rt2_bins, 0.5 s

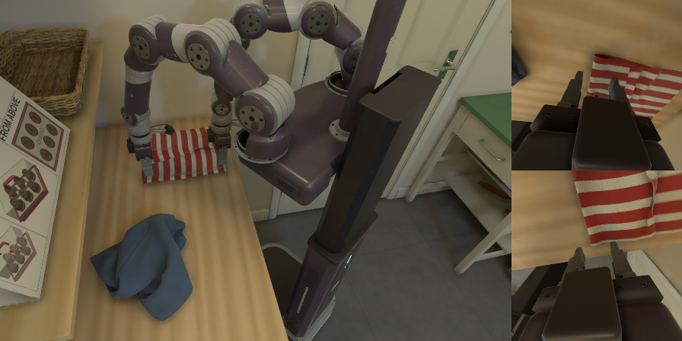R 329 67 918, 1 0 -100, 84 -55 1, 50. L 457 279 917, 0 -1 -100, 84 -54 0, 50. Base. Camera -311 669 1755, 43 -55 -72, -73 -68 7

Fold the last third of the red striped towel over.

0 104 141 128 129 129 128 121 104 142 128 128 128 128 120 152 114 128
